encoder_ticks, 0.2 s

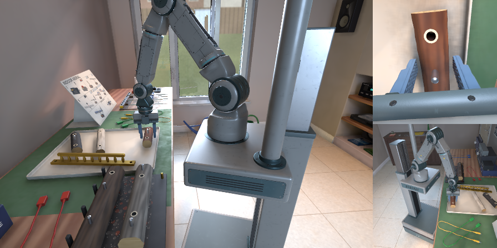R joints 20 34 8 129 -14 17 69, 433 -86 30, 0 1 -100, -94 -35 0, 52. Torso joints 513. Base. Camera 30 674 461, 24 -88 -41, -97 -26 -2
2278,2439,2139,3515,1894,2247,2829,52,513,0,0,2048

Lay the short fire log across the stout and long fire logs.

2278,2439,2138,3515,1894,2247,2829,31,513,0,0,2048
